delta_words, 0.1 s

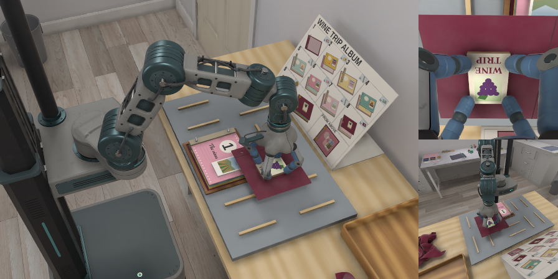R 175 1008 813, 1 100 -1, 40 0 91, 63, tips 0 -41 155, 42 0 156, 0 41 156, -41 0 156. Base. Camera 1111, 0 74 67, 100 0 0

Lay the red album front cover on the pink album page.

R left 47 away 26 tipleft 1 close 15t500525491i459500480m500460481r540500480 B500500500
